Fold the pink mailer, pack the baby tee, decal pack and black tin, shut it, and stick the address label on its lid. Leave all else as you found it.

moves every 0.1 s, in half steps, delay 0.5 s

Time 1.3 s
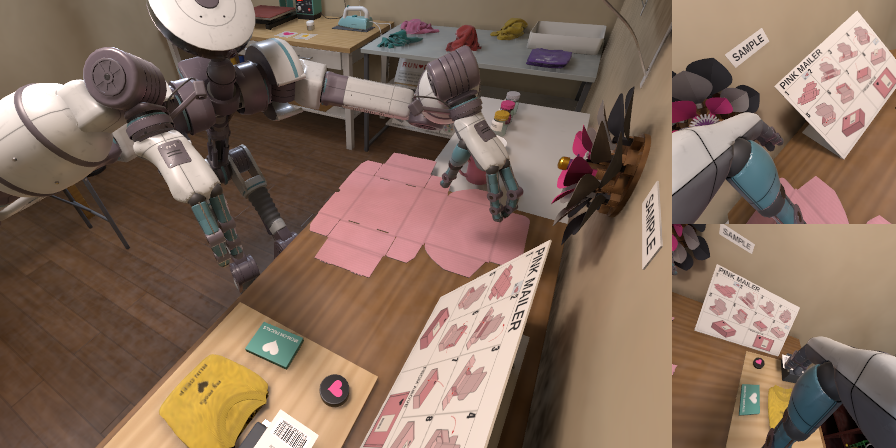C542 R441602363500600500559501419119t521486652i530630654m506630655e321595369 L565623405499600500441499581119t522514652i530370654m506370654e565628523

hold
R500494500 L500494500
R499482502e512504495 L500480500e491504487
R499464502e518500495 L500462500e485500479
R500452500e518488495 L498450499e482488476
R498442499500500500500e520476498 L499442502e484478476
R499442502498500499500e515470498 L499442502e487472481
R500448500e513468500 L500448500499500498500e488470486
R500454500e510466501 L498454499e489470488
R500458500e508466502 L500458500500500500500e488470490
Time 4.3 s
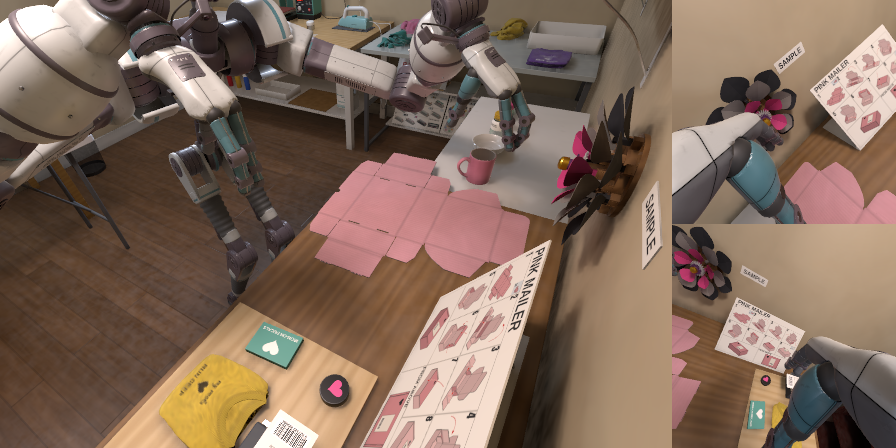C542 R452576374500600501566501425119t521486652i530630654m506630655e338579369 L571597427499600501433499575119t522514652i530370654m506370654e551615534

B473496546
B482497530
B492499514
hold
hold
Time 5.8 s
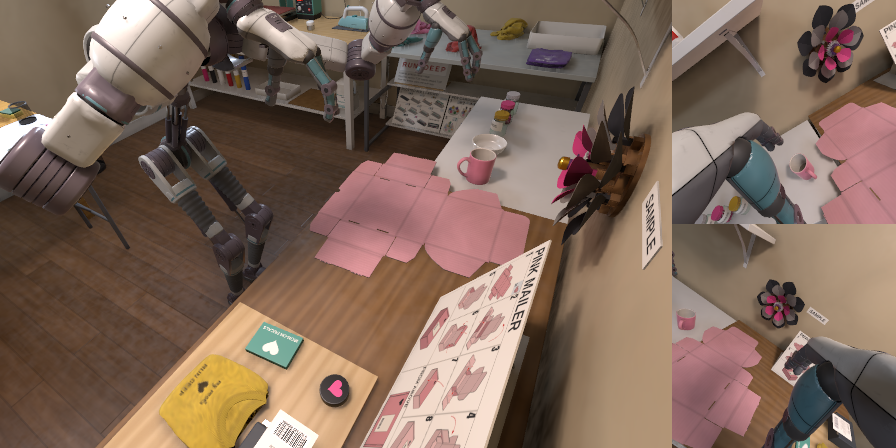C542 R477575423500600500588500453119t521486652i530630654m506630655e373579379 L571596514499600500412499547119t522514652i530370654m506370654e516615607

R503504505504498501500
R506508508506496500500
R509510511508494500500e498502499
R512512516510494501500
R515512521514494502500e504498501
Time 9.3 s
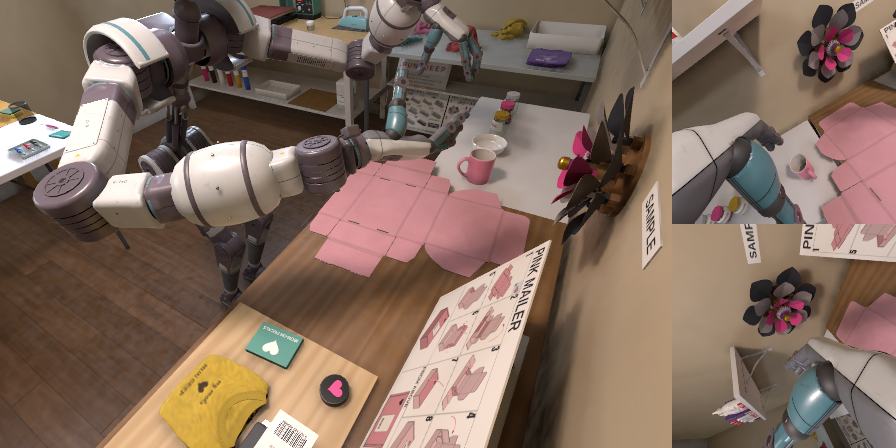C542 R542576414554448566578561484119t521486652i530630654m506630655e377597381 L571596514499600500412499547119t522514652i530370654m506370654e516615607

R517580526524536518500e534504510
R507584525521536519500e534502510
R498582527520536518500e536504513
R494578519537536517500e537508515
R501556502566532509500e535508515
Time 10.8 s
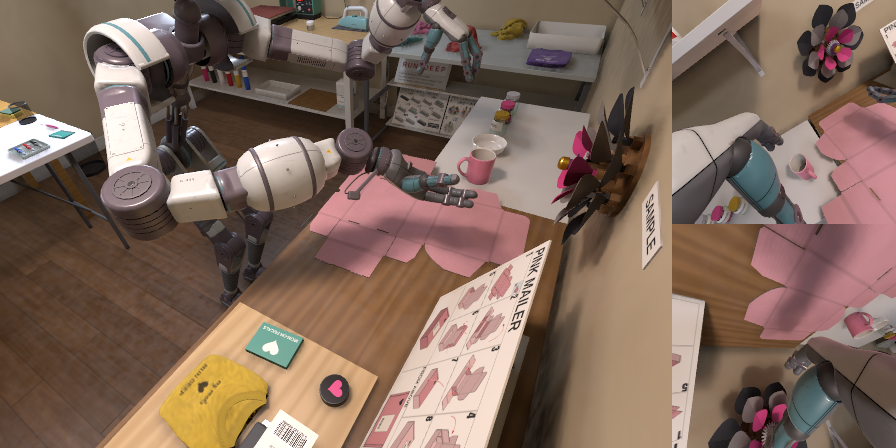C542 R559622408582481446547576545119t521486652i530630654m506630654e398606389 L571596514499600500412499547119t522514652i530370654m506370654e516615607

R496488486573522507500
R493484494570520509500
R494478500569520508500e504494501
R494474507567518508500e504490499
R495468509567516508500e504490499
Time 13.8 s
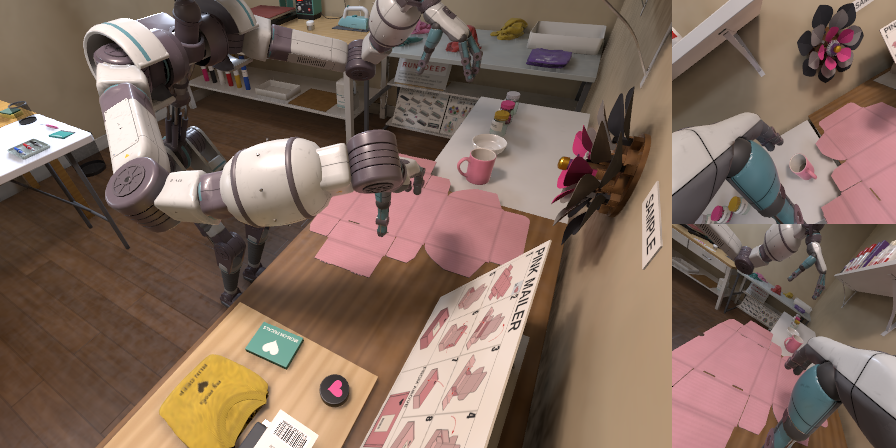C542 R525631407508599512555486583119t521486652i530630654m506630654e403602390 L571596514499600500412499547119t522514652i530370654m506370654e516615607

Li494500499m503554442
Lm503525455
hold
Lm500501494
hold
hold
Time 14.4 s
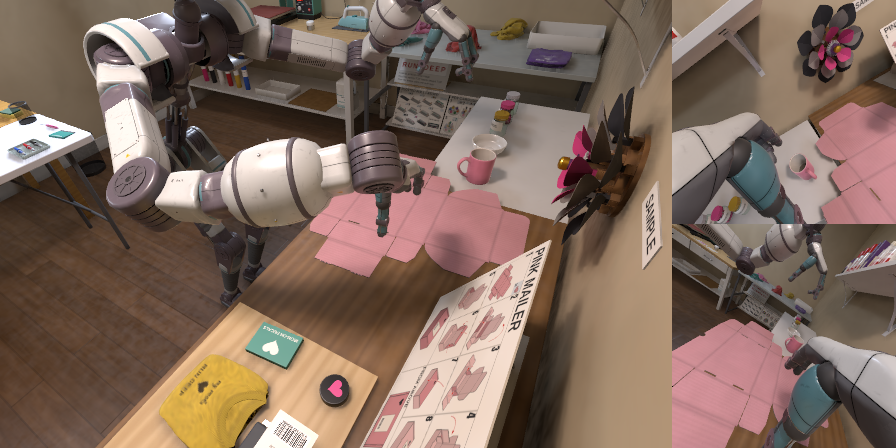C542 R525631407508599512554486583119t521486652i530630654m506630654e403602390 L571596514499600500412499547105t522514652i527371653m506406647e516615607

Ri499500500m500492500
Ri496500500m500460493
Ri493500499m501433467
Ri493500499m502438446
Rm502466452
Rm501490474
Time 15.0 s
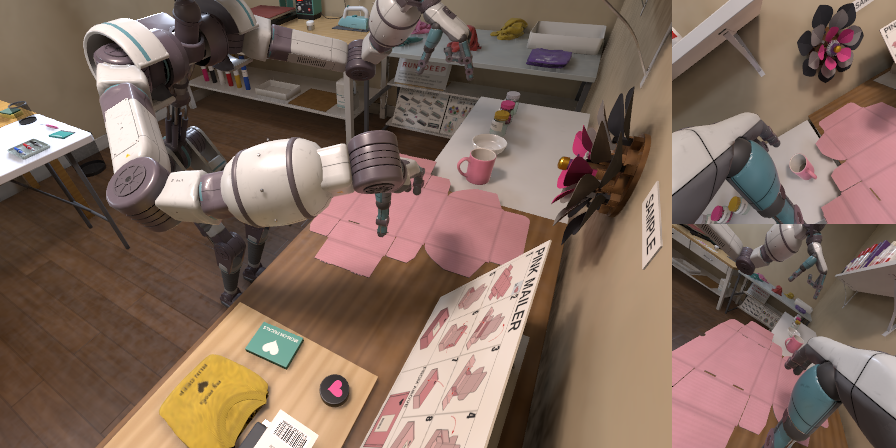C542 R525631407508599512554486583119t521486652i530630654m506630654e403602390 L571596514499600500412499547085t522514652i522371653m508445593e516615607

Rm501497491
Rm500499494
hold
Rm500500497
hold
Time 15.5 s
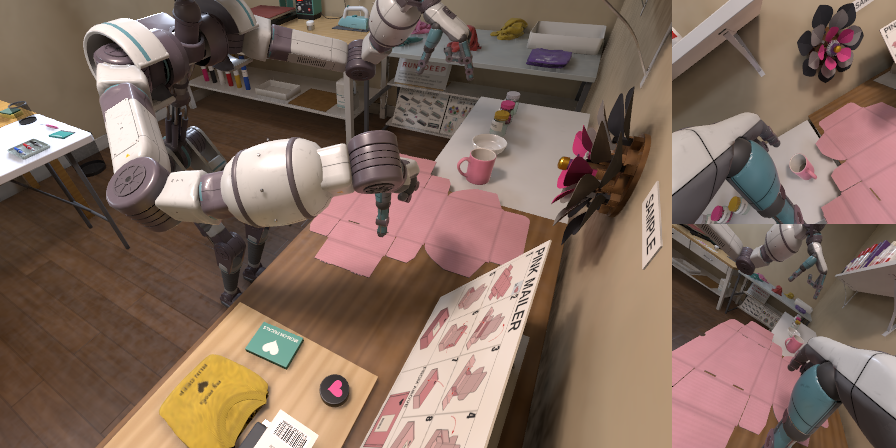C542 R525631407508599512554486583086t522486652i522629653m508556601e403602390 L571596514499600500412499547085t522514652i522371653m508445593e516615607

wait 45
R500506500t500503501i500490502 L499514496500510500500t500497501i500511502
R502514501t500507501i500486502 L498530491498520499500t500493501i500514502
R506526502500498500500t500510501i500485501e503504503 L500552487496532499500t500490501i500515501
R508532502t500511500i500488500 L501566484496542499500t500489500i500512500
R508534502500496500500t500510500i500489500 L501574482494548498500t499490500i499511500
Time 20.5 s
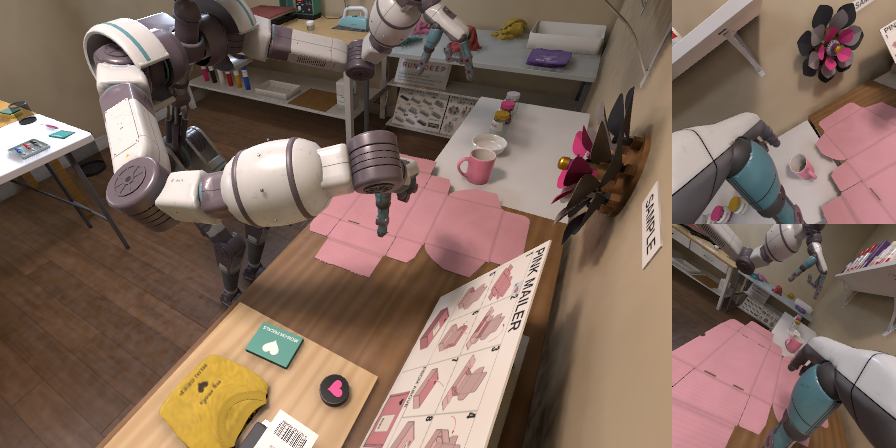C542 R525631407508599512554486583085t522486652i522629653m508554593e403602390 L571596514499600500412499547085t522514652i522371653m508445593e516615607

R507538504t500510500i500489496 L500576479494550498500t500490500i500511496
R508538502500496500500t500510500i501489490 L498574479494550498500t500489500i501511490
R508538502t500510499i502490485 L499574477494550500500t500490499i502510485
R508536502500496500500t500510494i502491485 L499574477494550500500t500490494i502509485
R508536502t501512486i501497492 L498574479494548500500t502489486i501503492
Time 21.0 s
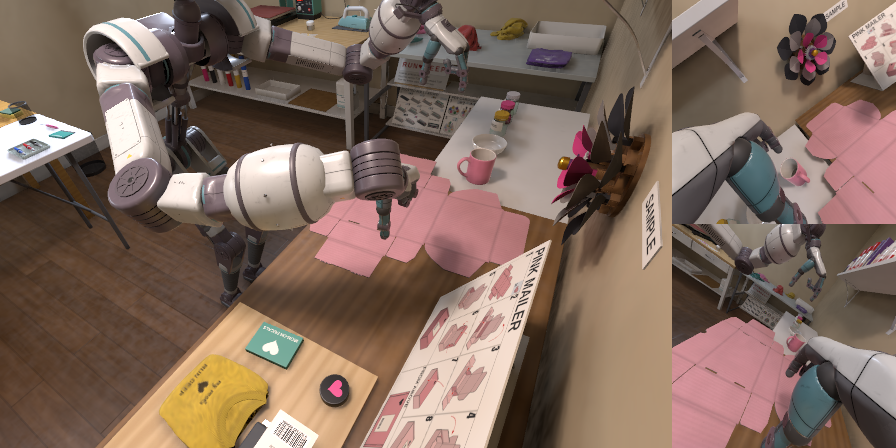C542 R526635407508599512553486583066t522497653i522612654m508554593e403603391 L571605511500600498424501564066t522504653i522388654m508445593e513620610

R508536502500498500500t502511482i501497496 L498576479494548498500t503489482i501503496
R506536502498498499500t501505490 L500574479494548498500t501495490i500501499
R506536502498496499500t501504493e508508507 L498574479496550499500t500496493
R508536502500496500500t500501499i500499499e510506507 L500572479496550499500t499499499i500501499m500500499
R508536502t500504499i500496499m500500497 L501572477496550499500t500496499i500504499m500500497
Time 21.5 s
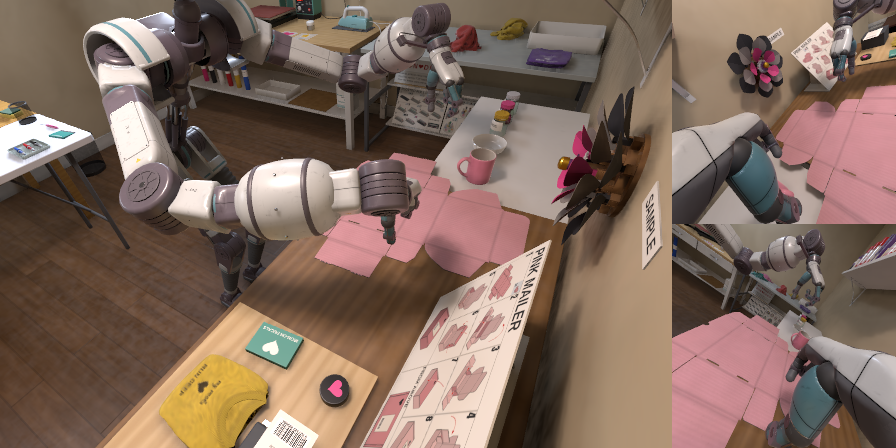C542 R528644408507599512551486585043t522511653i523595642m508554593e406607393 L570622506499600494455505589043t521489653i523405642m508445593e508630612

R508536502500498500500t500501498i500501500m500501500 L501574477496548499500t500499499i500500499m500501500
R506536502500496500500t501500500i500499500m500500501 L500572479496548499500t501500500i500501500
R506534502t501500498i500502500 L498570480496546499500t501500498i500498500m500500502
R504526501t500500499i500501500 L499556483496538499500
R503514503498498499500 L500540487498528499500
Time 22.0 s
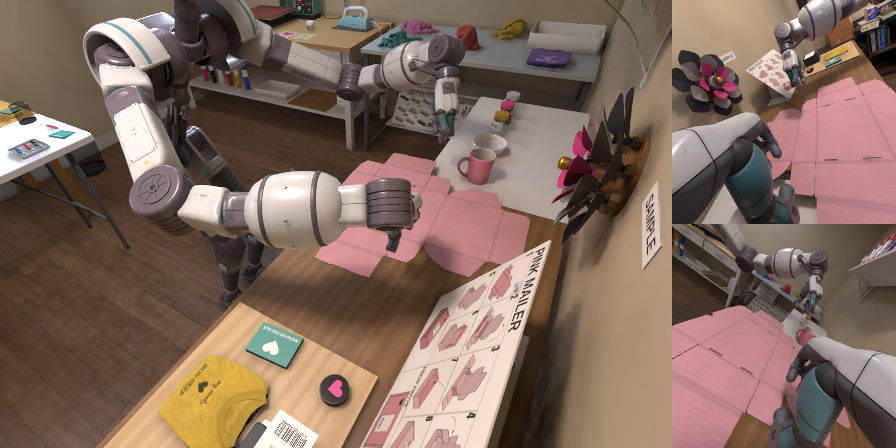C542 R530654409507599512548486587028t524524635i525591635m508554593e408610396 L570643500498599490501510599028t524476635i525409635m508445593e507636606

R502506501 L500518494
hold
L500500500500500500500
L500500500
hold
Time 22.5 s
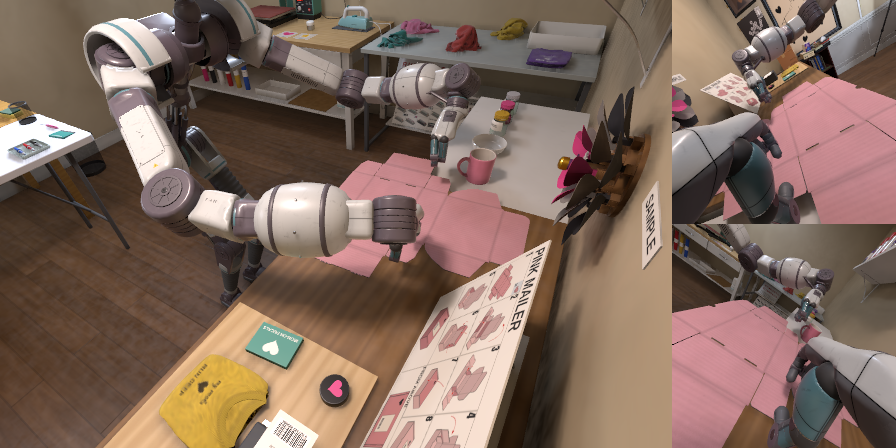C542 R531662409506599513546486587026t525525634i525590635m508554593e411614398 L570660495494599487538514592026t524475634i525410635m508446593e507637594

R500502500 L500504500
R500510500 L502512501
R500522500 L502524499
R500536500 L503536497
R502544501 L503542497
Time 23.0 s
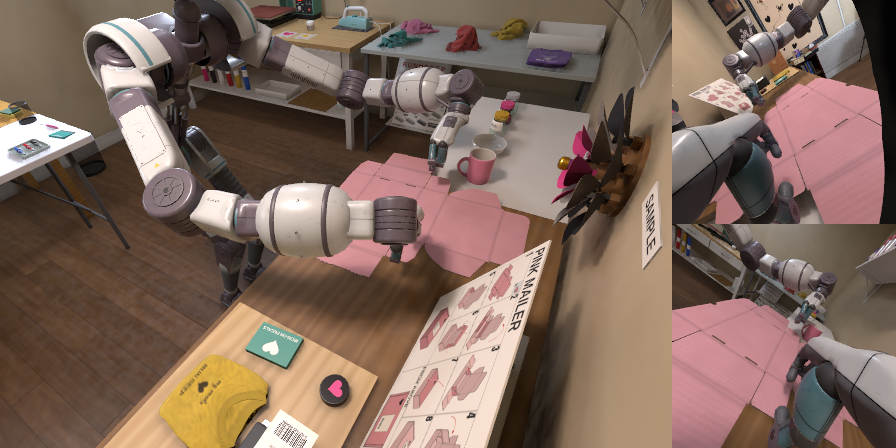C542 R531664409507599512546486588026t524525633i525591635m508554593e411614399 L570663494493599487546515587027t524475633i525409635m508446593e507636591

R500540500 L502538501
R500530500 L502528501
R500516500500500500500 L500518500
R501512502e502498501 L500512500
hold
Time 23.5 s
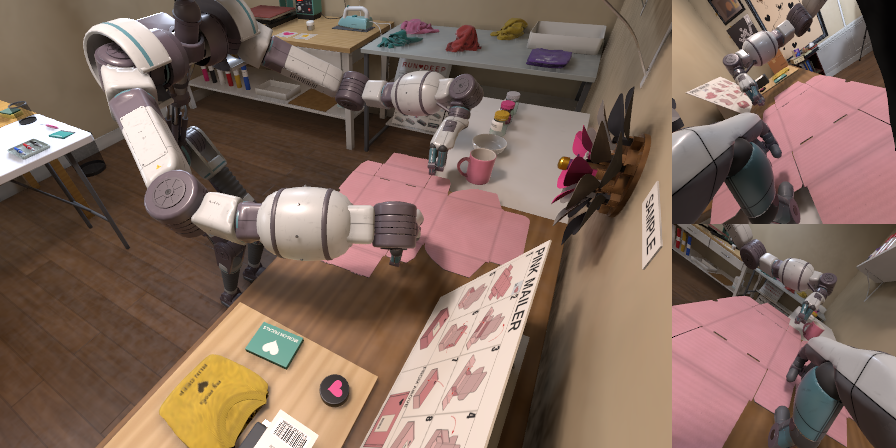C542 R531668409506599512546486588026t524525633i525591635m508554593e412616399 L570668494493599487546515588027t524475633i525409635m508446593e507638591

R500502500
L500500500
hold
Rt500500501
R500502500
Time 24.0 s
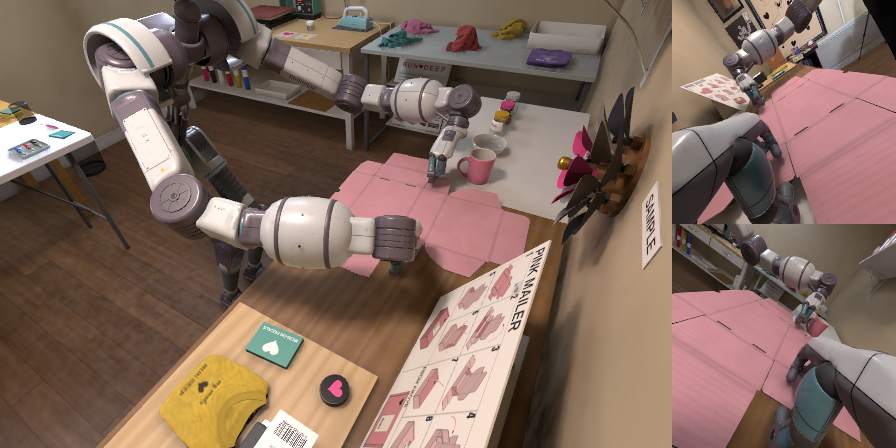C542 R531675409506599512546486588026t524525633i525591635m508554593e412619401 L570675494493599487546514588027t524475633i525409635m508446593e506640590

R500504500
R500508500
hold
R500508500
Rt500499501
Rt500498501
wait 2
L500504500
hold
L501506498
L502504499
hold
Rt500498502 L500502500
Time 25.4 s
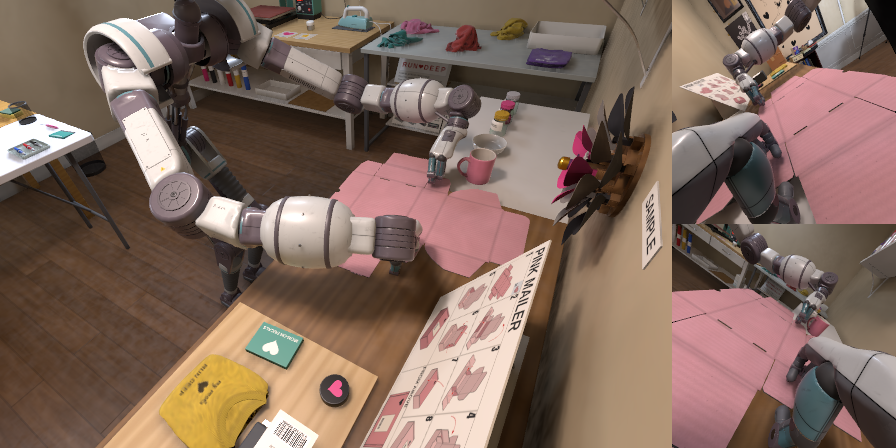C542 R531675409506599511546487588026t524526633i525591635m508554593e412618401 L570675494493599487546514588027t524475633i525409635m508446593e506640590

hold
hold
Li500500501
Rt500497501
L502502499
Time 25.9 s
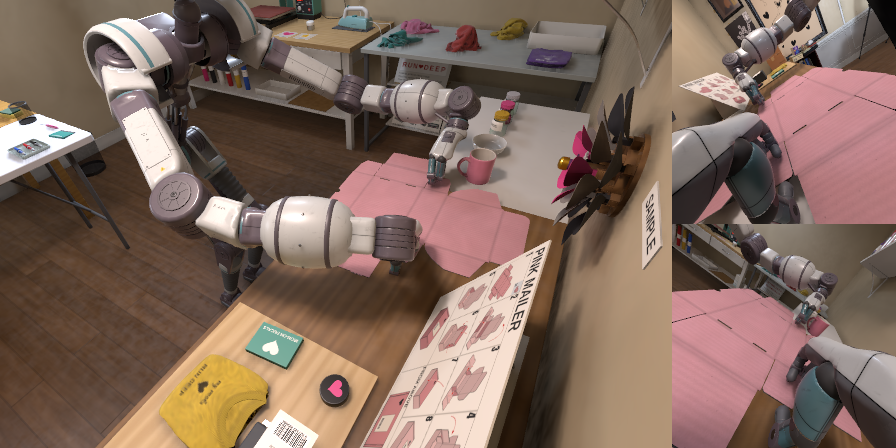C542 R531675409506599511546487588026t524526633i525591635m508554593e412618401 L570676494493599487546514588027t524475633i525409635m508446593e505640590

L502504499
Li499499500
hold
Rt501498502
hold
R502508501 L501504496
R503506505 L500504494
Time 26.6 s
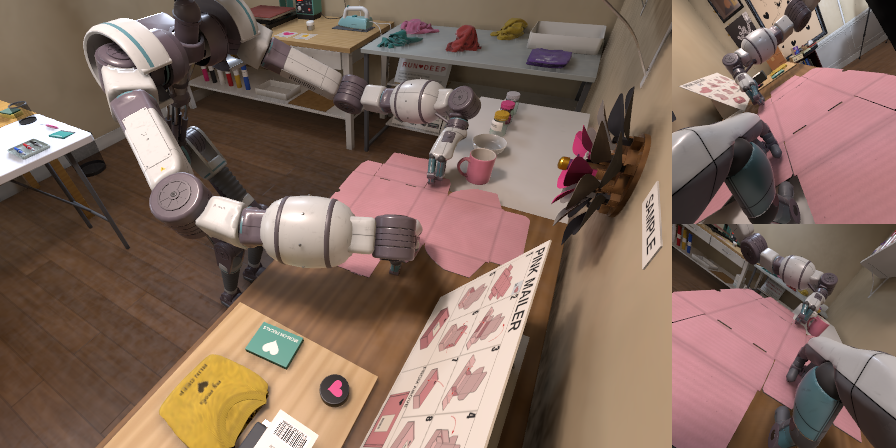C542 R531675409506599511546487588026t524525633i525591635m508554593e412618401 L570676494493599487546515588027t525475633i525409635m508446593e505640590

R505506510 L497504489
R508506515 L494504486i499499501
R509504517 L493502483
R508502515 L494500486i499499502
R507496511t500501500 L495496488
R505490510 L495490490t499499500i499499501
R505484510t500503498 L495484490
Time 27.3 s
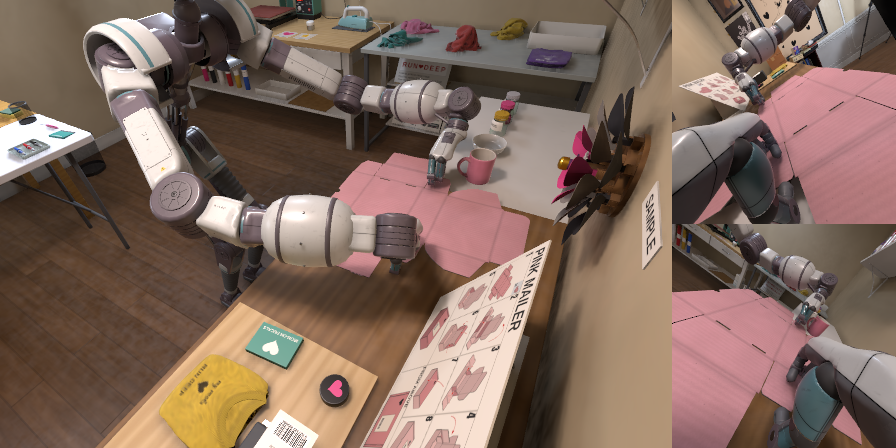C542 R532675410506599511546487588028t524524634i525591635m508554593e413618401 L570676493493599487546515588026t524475633i525410634m508446593e505640589

R505478510t499504497 L495476490m500500499
R506472514t499505496 L493472488t499496498i500502499m500500497
R507468519t499506496 L490466484m500501496
R510466524t499506496 L488464478m500501496
R515468527502500501500t499507496 L485464473500502500500t500497498i500499499m500500502
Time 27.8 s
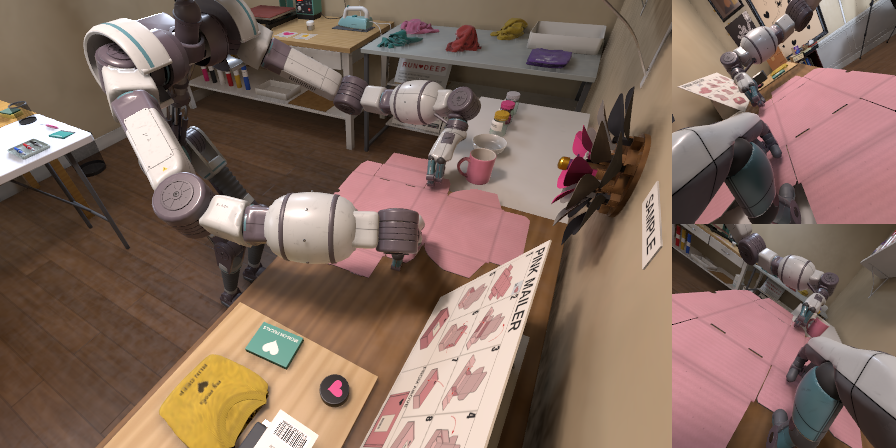C542 R533674412506599511546487588030t525521636i525591635m508554593e413618401 L569675491493599487546514588029t525477634i524409636m508446593e505640588

R517470532502504501500e508486500 L483468468500504500500i500499500
R521476535502508501500e504488499 L481474465500508500500t500497499i500499500
R523482536502510501500 L477480464499512502500t500496499
R523488534502512499500 L476486461499514502500
R525492535502514499500 L475492459499514502500
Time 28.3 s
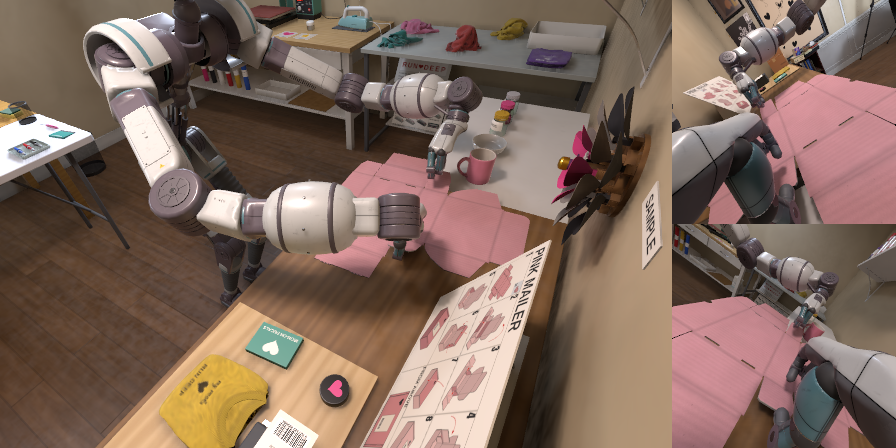C542 R534665414506599511546487588028t524524633i525591635m508554593e413616400 L568666489494599488546514588028t524477634i525410635m508446589e506638588

R523498534502514501500t501499502 L475498459499514502500
R525504535500514500500t500498503 L478498462500514500500t500499501
R525514537501514498500t500497504 L479506465500516500500t500500501
R525526535501516498500t500496504 L479518466500516500500
R524540532502518501500t499494505e501516504 L477528464500516500500
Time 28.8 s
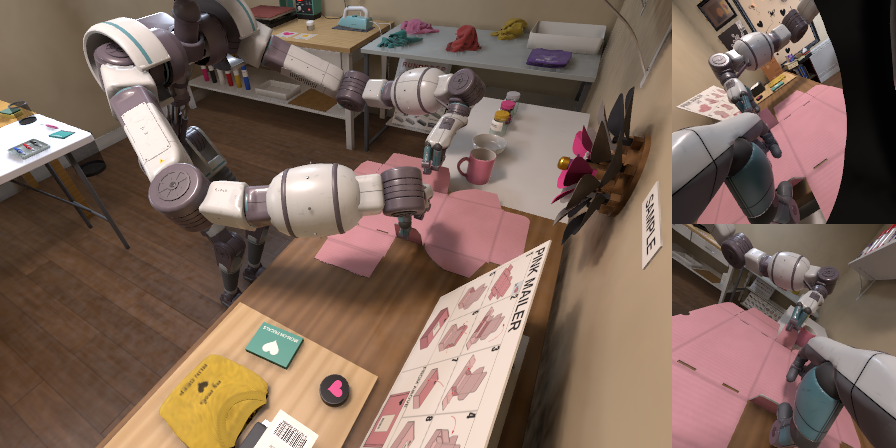C542 R539657422507599511553487584022t524529629i525591635m508554593e415613400 L563659482493599488554514583026t524474632i525409635m508446593e508634582

R524548530502518501500t499492506e500518506 L478532462500516500500e497498468
R525538535502514499500t499496503e503516509 L478532462500516500500
R521530535501512498500 L479530465500512500500t500501500
R517536534501508498500 L480536471500508500500
R515540527t501500499 L483540474500504500500
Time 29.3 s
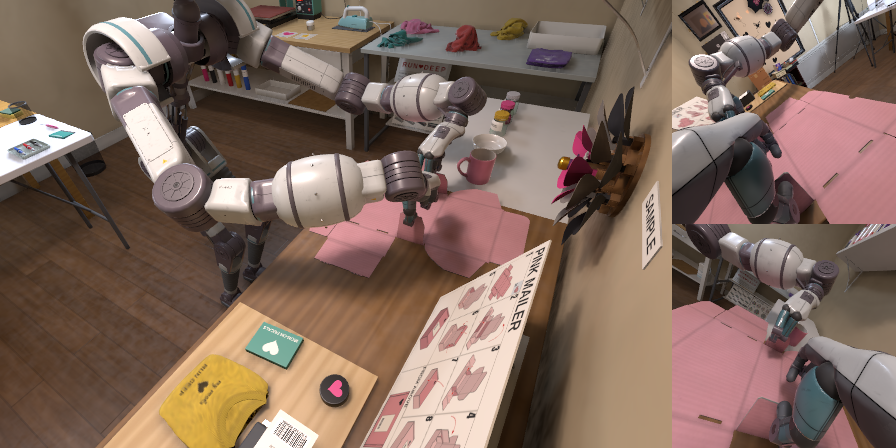C542 R545658431509599509564487576023t524529631i525591635m508554593e416614401 L557660473491599489564514575026t524474633i525409635m508446593e508633573

R513542521501502498500t501501499 L490540478
R509532513t501501498 L494530486
R503510505 L498508493
R500482500t501501499 L498486499
R498450493 L503454505
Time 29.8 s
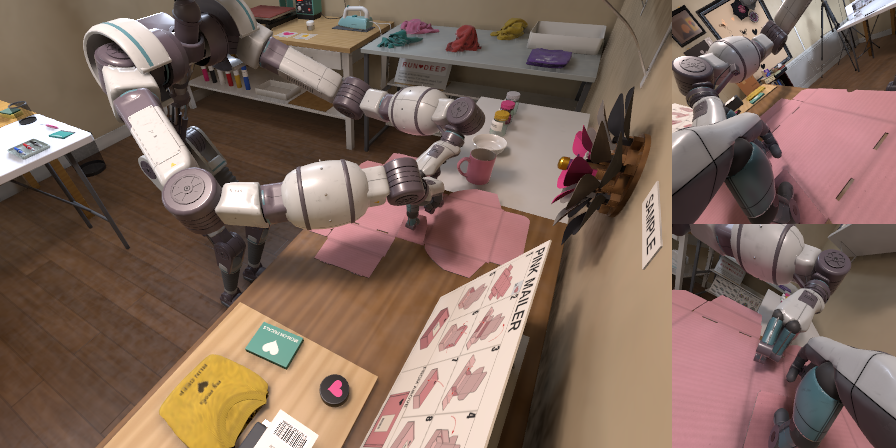C542 R550668440509599510571487569029t523523636i525591635m508554593e418618404 L551669464490599490572514568027t524474633i525409635m508446593e506633564

R494420486e492458477 L509424513
R488408486t500501500 L509408519
R472416489500506500500 L514418523502494499500
R447438497501512498500 L527438529505484497500
R420458501503520497500 L539462537507474496500
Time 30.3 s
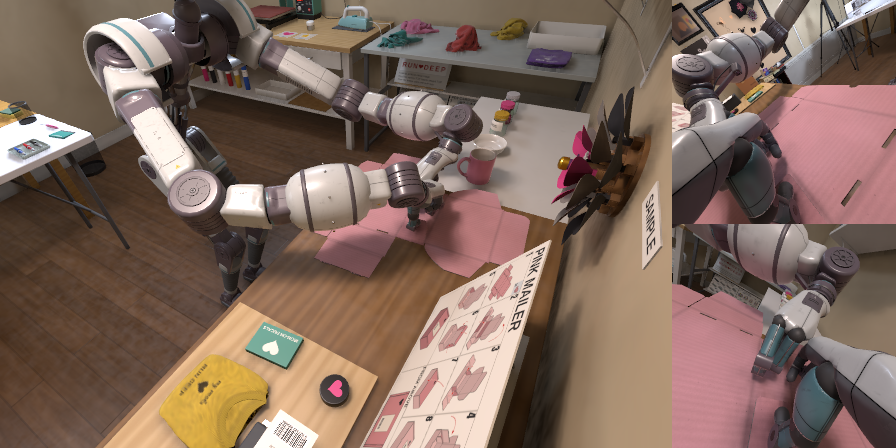C542 R551670442510599510572486568027t524525633i525591635m508554593e419620406 L550671462490599491572514568027t524474633i525409635m508446593e505634562

R398474507504526495500e382494440 L546478541508468494500
R386478510504528493500e372488441 L542486540509468492500
R381482512506528493500 L532492533506474493500
R381484512506530495500 L521496521504484495500e506496527
R386484512506530495500 L510498507502492499500
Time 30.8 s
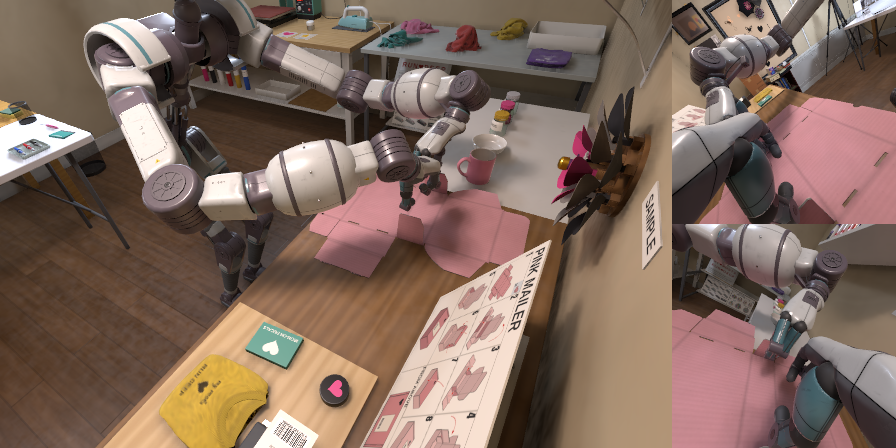C542 R546652439511599509574486565026t525526633i525591635m508554593e412612398 L554653466492599491569512572027t524475633i525409635m508446593e509628566

R398486511506526495500
R420492509505520497500 L498504499500500500500
R450494506502512499500
R478498504 L502500501
hold
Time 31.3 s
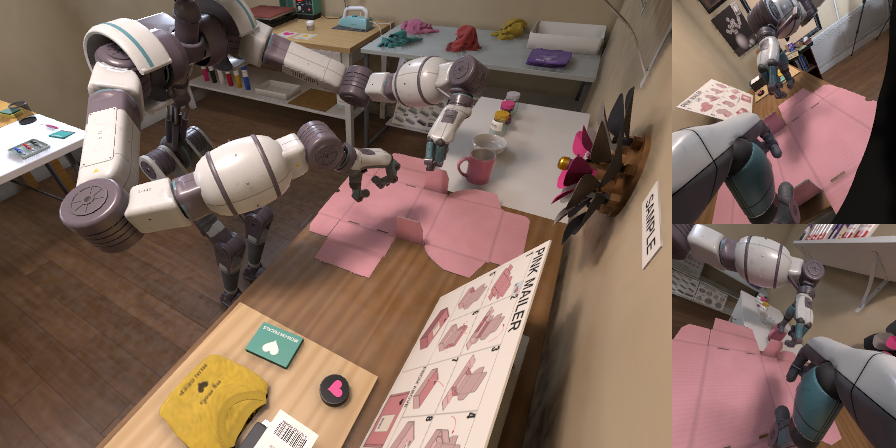C542 R515645442520598507589479541026t525526633i525591635m508554593e380609384 L564649475498600497550504587027t524475633i525409635m508446593e511627576

hold
hold
hold
hold
L498498499
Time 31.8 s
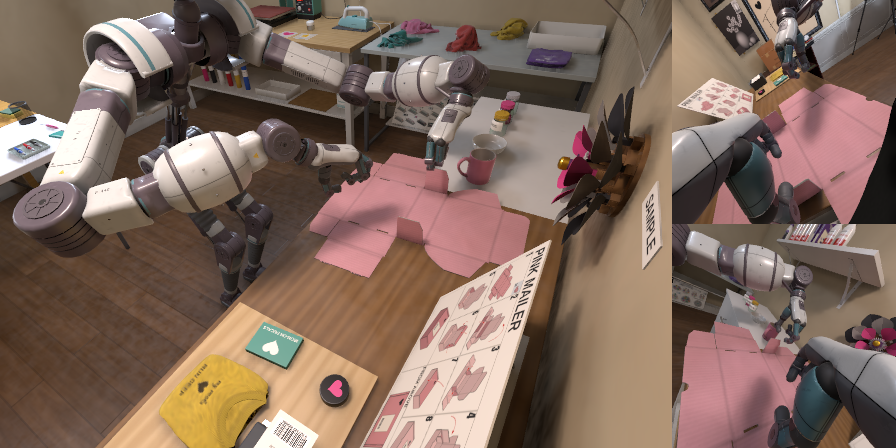C542 R500643444523597507592476529026t525526633i525591635m508554593e362607381 L564649476498600497550503587027t524475633i525409635m508446593e511627576

hold
hold
hold
Lt500501501i500499502m500500501
Lt500506510i500491512m499499514
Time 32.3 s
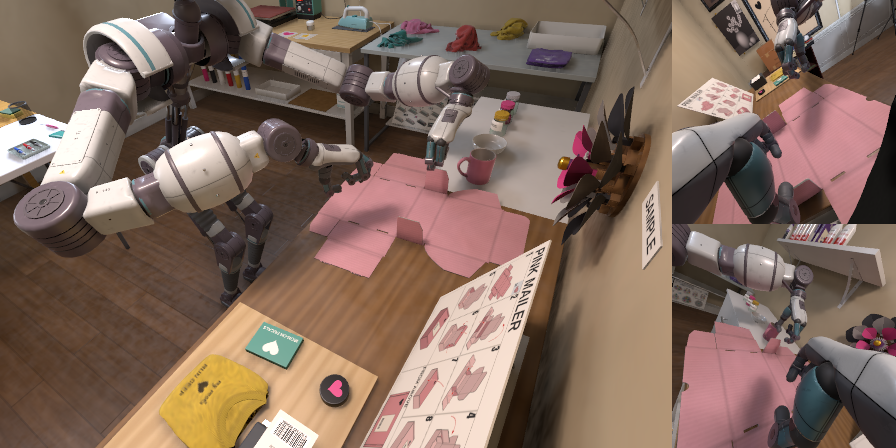C542 R500643443523597507592476530026t525526633i525591635m508554593e362607381 L564649475498600497550503587027t524475633i525409635m508446593e511627576

Lt501519518i501476518m498487538
Lt500529518i502469515m497452556
Lt500531509i505476507m498429546
Lt498520501m499438522
Lt497509498i503494499
Lt497504499m500489499
hold
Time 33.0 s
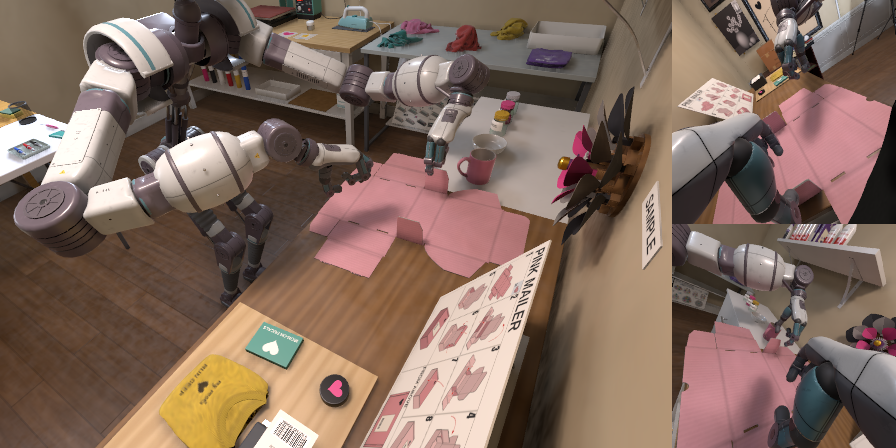C542 R500643443523597507592476530026t525526633i525591635m508554593e362607381 L564648475498600497550503587050t525487648i525391651m507441620e511627576

hold
Rt500498505i499504507m500500505
Rt500488515i500516517m499504524
Rt500476519i502530518m498529549
Rt498467514i504529511m498566554
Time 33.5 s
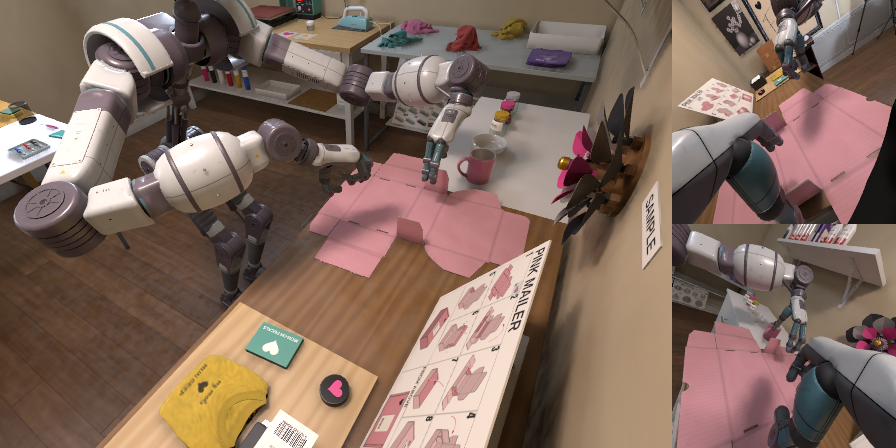C542 R500643443523597507592476530026t525526633i525591635m508554593e362607381 L564648475498600497550504587119t522512652i529371654m505371655e511627576

Rt497473505i506521502m499563535
Rt497484499m500543511
Rm500521500
hold
hold
hold
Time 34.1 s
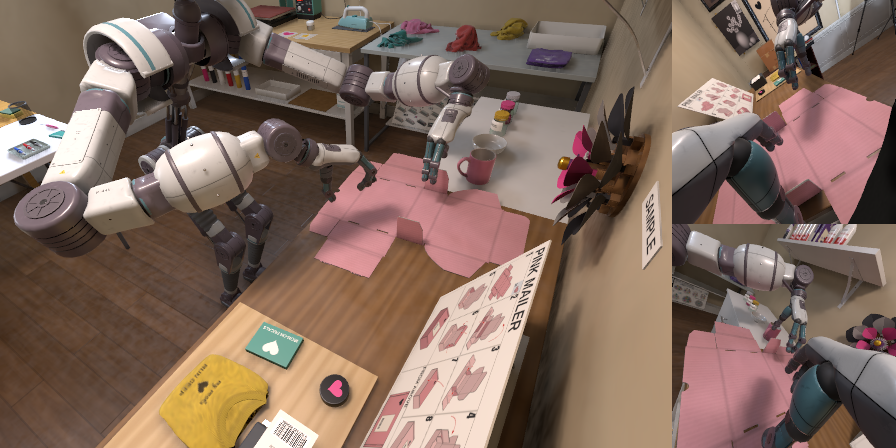C542 R500643443523597507593476530078t524502653i526621655m506581644e362607381 L564648475498600497550503587119t521514652i529370654m505370655e511627576

Rt500503501i500499500 Lt500496501
R499502504501502498500t500508502i500496501m500496500 Lt500491501i500504501m500504500
R495504509501506498500t500511501i500493500m500493500 L499500502t500489501i500507501m500507500
R492506514499508496500t500512500i500493499m500490500 Lt500488501i500510501m500510500
R490508518500510494500t500510500i500494499m500489500 L501500502t500489500i500510500m500511500
R487510521500510494500t500510500i500494499m500489500 L501500502t500489500i500510500m500511500
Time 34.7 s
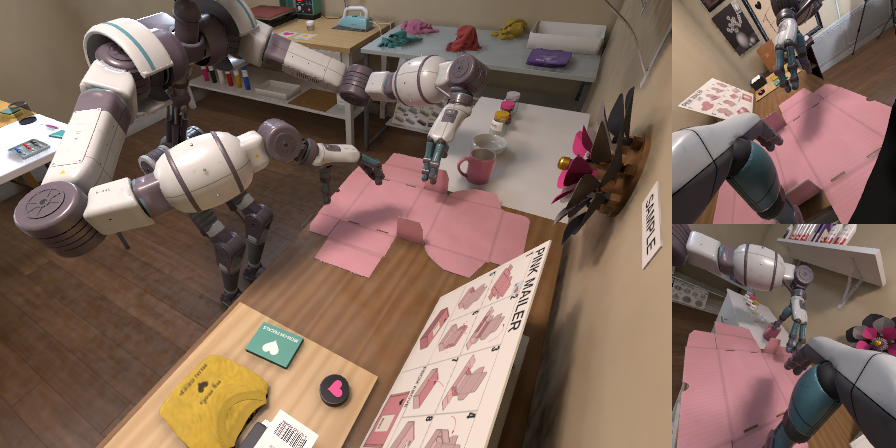C542 R500643443523597507592476530119t521486652i530629654m506630655e362607381 L564648475498600497550504587119t521514652i529370654m505370655e511627576

R487508521500510494500t500510500i500492500m500489500 L501500502t500489500i500510500m500511500
R487508521500510494500t500511500i500490500m500489500 L501500502502498501500t500489500i501510500m500511500
R489508522500510492500t500511500i500489500m500489500e493514504 L501500502t500489500i501511500m500511500
R489508522500510494500t500510500i500489500m500489500 L501500502t500490500i500511500m500511500
R489508522500510494500t500509500i500489500m500489500 L501500504501500498500t500491500i500511500m500511500
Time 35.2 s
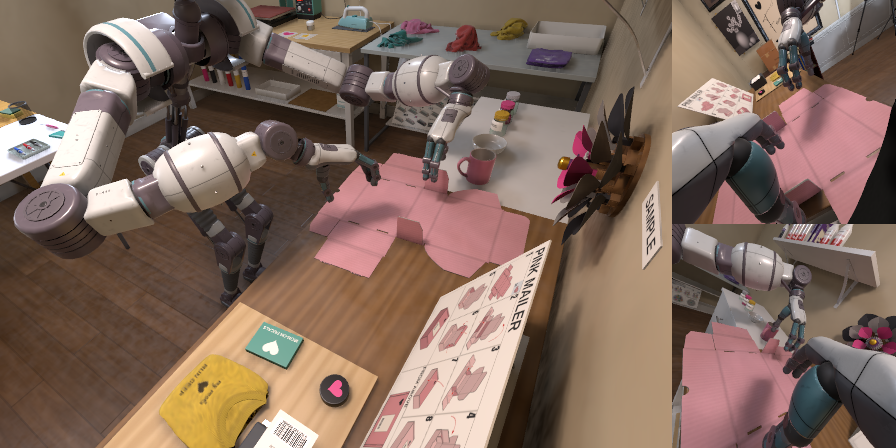C542 R499644446526596506593474525097t521501653i530617655m506620654e361609381 L564649476498600497550504587097t522499653i529381655m505381654e511627576

R489508524500510494500t500508500i500489500m500489500 Lt500492500i500511500m500511500
R487510523500510494500t500508500i500489500m500489500 Lt500492500i500511500m500511500
R487508521500510494500t500502500i500495500m500495500 L501500502t500492500i500511500m500511500
R488508519500512492500t500502500i500496500m500496500 L501500502500498500500t500492500i500506500m500505500
R489508522500512492500t500499500i500499500m500499500 L501500502t500497500i500505500m500505500
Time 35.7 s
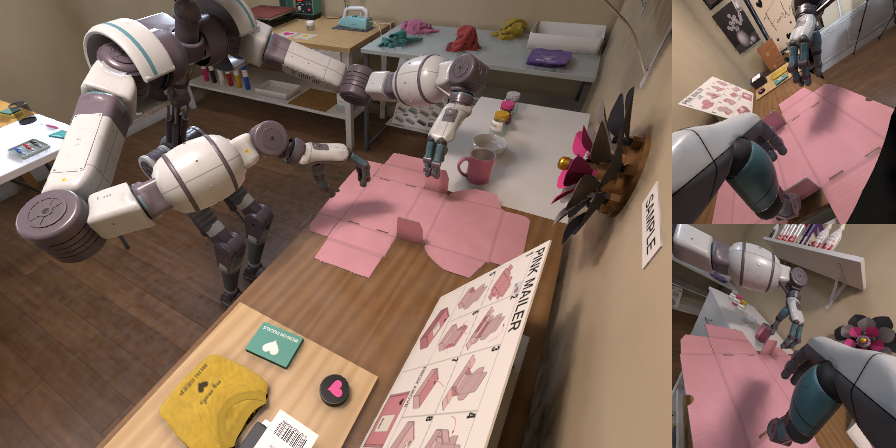C542 R496646451532595503593468516065t521516653i530602655m506602655e358613382 L564649476498600498549503587064t522482653i530398655m506398655e512627577

R489508522500510494500t500504499i500496499m500498499 L501500502t500497500
R489508522500510494500t500501500i500499500m500499500 L501500502t500498499i500504499
R489510522500510494500t500502500i500499500 L501500502t500499500i500501500
R489508522498510493500t501505500i500497500m500498500 L501500502502500499500t500499500
R489508522498512493500t500501500i501500500m499500500e507528512 L501500504
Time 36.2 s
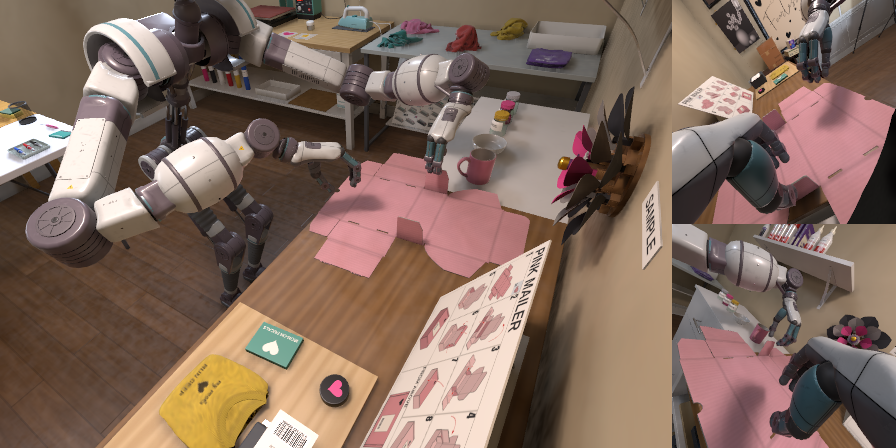C542 R493648457538593500592462507044t521525653i530590655m506589655e357620384 L564648477499600498548502587035t522470653i530414655m506414655e512627578

R487508521500512494500i500501500m500501500
R487510521500510494500 L501502504500498500500
R489510522500510494500m500501500 L501500502
R489508524500510494500 L501500502
R489508522500512494500
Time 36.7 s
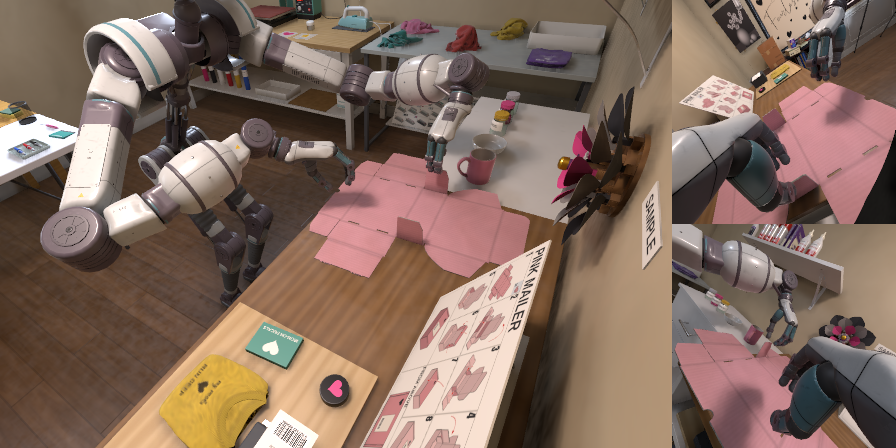C542 R491650462543590497590457499039t521528653i530587654m506587654e358628388 L565648478499600498548502588030t522467653i530417655m506417655e512627578

R489510522500512494500 L501500502
R489510522500510494500 L501500502
R489508522498510493500 L501500504502498501500
R489508522498510493500
R489508522500510494500 L501500502
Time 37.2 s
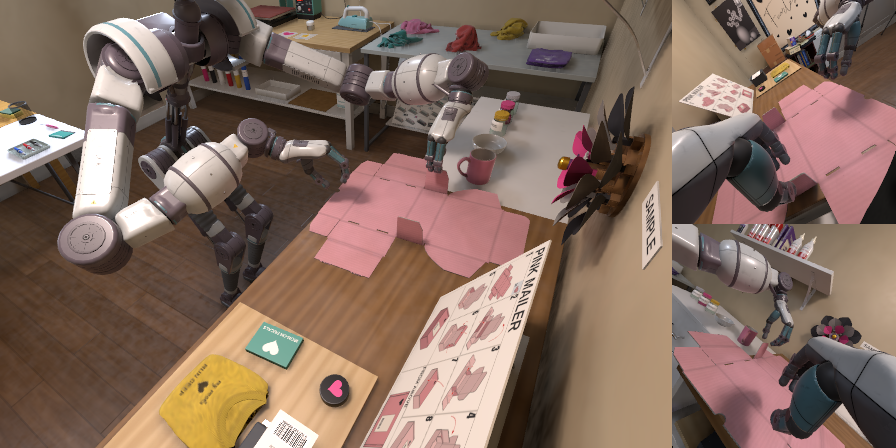C542 R488651468548587493587452490039t521528653i530588654m506588654e359636392 L565649479500600499547501588030t522467653i530417655m506417655e512627579

R490508518499510496500 L501500502501500498500
R494504513499508496500
R498502508
hold
hold
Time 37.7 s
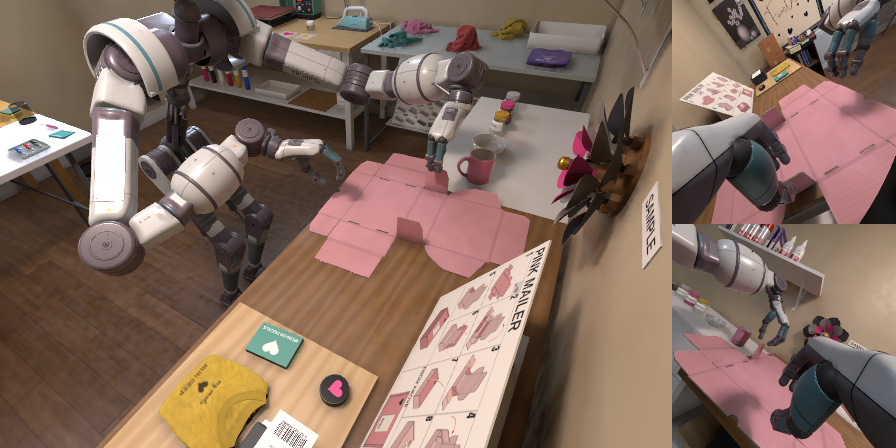C542 R485653473552584488583446482040t521528653i530588654m506588654e360646398 L565649479499600500547501588030t522467653i530417655m506417655e512627579

R499508502e502498499 L500510500
R500514508 L502524501t500499500i500503500m500502500
R502522513 L500540500t500495500i500506500m500505500
R503528518 L501548498i500506500m500505500
R502532520 L499548496t500496500i500506500m500505500
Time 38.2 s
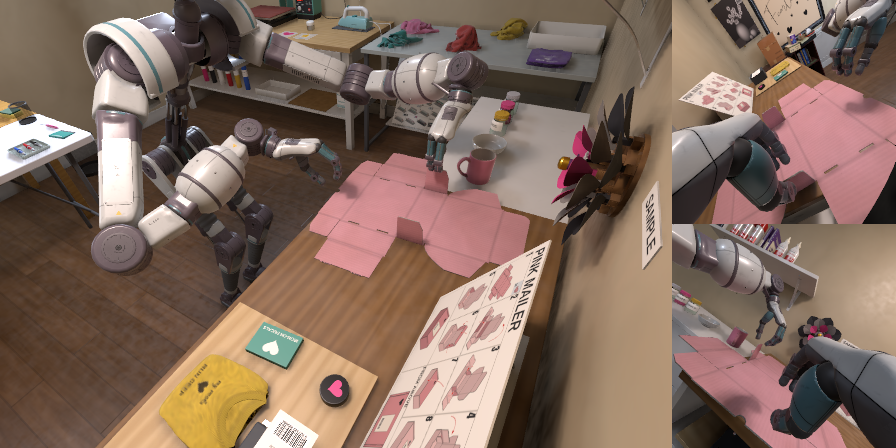C542 R484654476554583485580444478040t521528653i530588654m506588654e361651402 L565649480500600500547500589030t522467653i530417655m506417655e512627580

R502532521 L499540496t500496500i500506500m500505500
R503530518 L499522498t499496500i500506500m500505500
R501526517e503512511 Lt499496500i500507500m500505500
R500518513 Lt500496500i500507500m500505500
R500510506 Lt500495500i500507500m500505500
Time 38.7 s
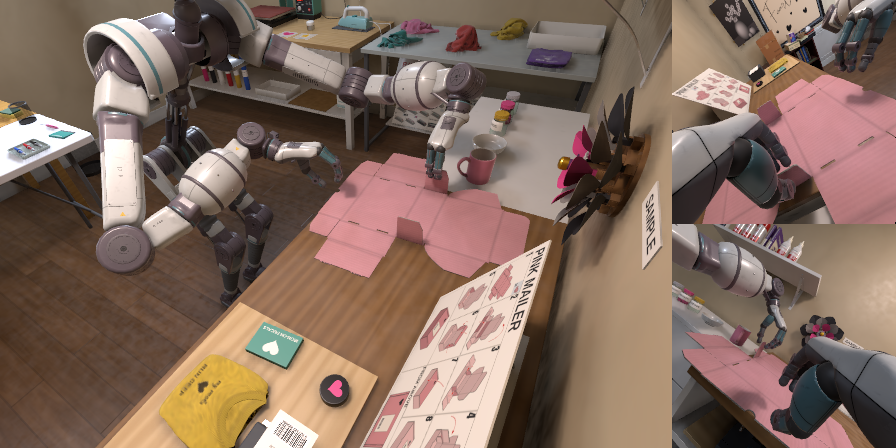C542 R484659479554583485580444478040t521528653i530588654m506588654e362654404 L565657480500600500547500589020t522463653i530423655m506421655e510630580

Lt500495500i500505499m500506500
Lt500495500m500506500
Lt500496498i500505498m500501499
Lt501488495i499511496m500502497
Lt502479492i499516494m501504496
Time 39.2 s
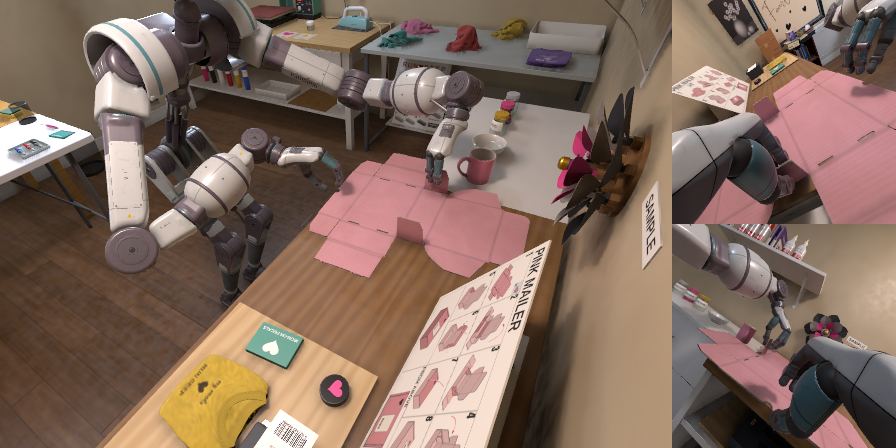C542 R485665483554583485580444478040t521528653i530588654m506588654e362658408 L565661479500600500547500589006t521457653i530432655m506429655e509632580

L500494500t503478492i499517493m501505497
L500478500
L500460500i499517493m500505498
L500442500
L500436500
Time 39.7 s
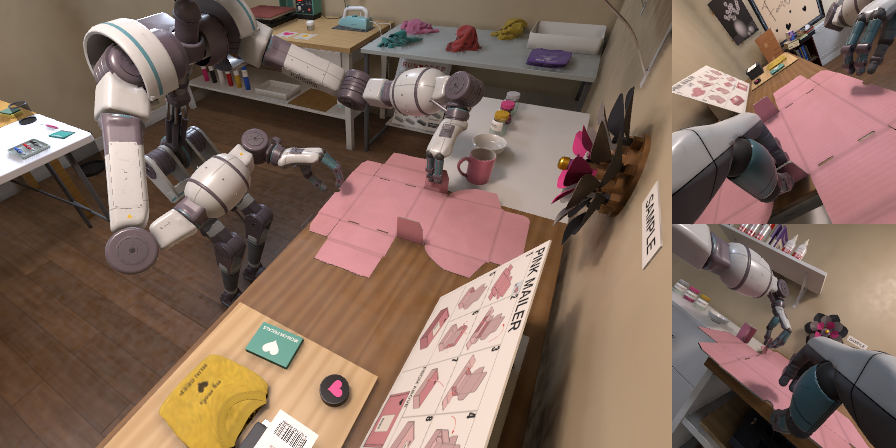C542 R484666483554583485580444478040t521528653i530588654m506588654e362658408 L565661479500600500546500589000t521454653i530435655m506434653e509632580

L500442500
L500460500
L500478500
hold
hold
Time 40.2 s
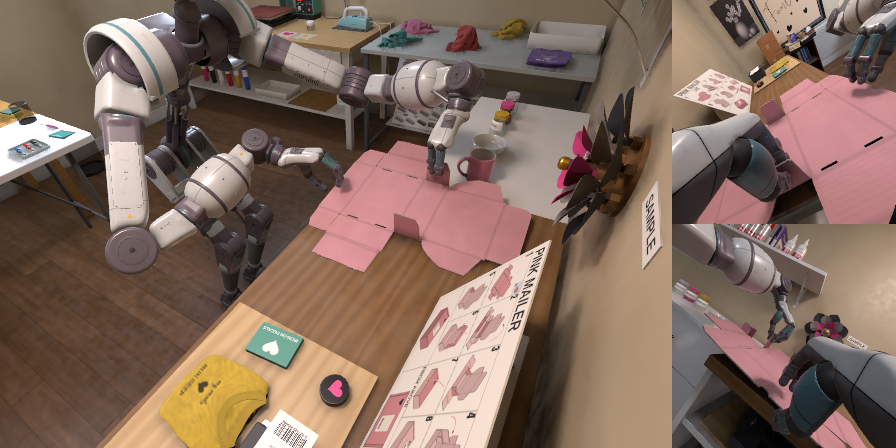C542 R485666483554583485580444478040t521528653i530588654m506588654e362658408 L565654479500600500546500589000t522453653i531436655m506434653e511629579

hold
hold
R508500500
R520500502
R533500502 L499506502
R539498503 L501516502
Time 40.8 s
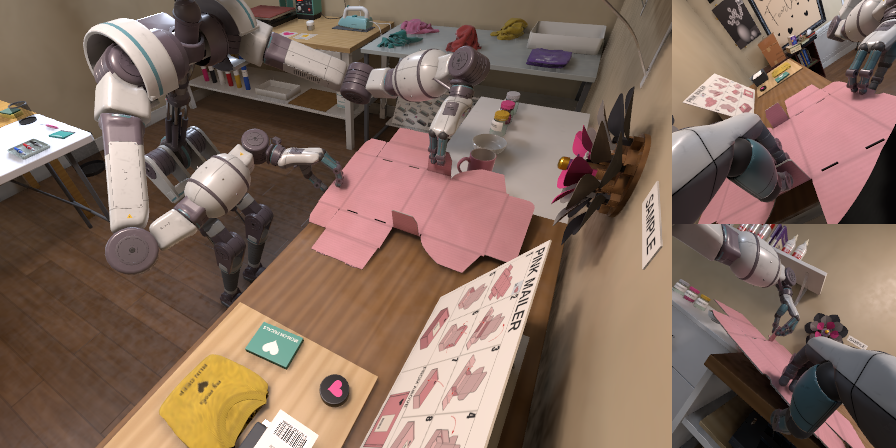C542 R485666483554583485580444478040t521528653i530588655m506588654e362658408 L565645479500600500547500589000t522453653i531436655m506434653e512626578

R533500502 L504536507
R521500500 L505552510t502484494i498512495m500504498
R511500499 L505558512t501495498i499504498m500501499
R507498498t500501500 L506550508t500501500i501500500m500499500e494514513
L505534506i501499500
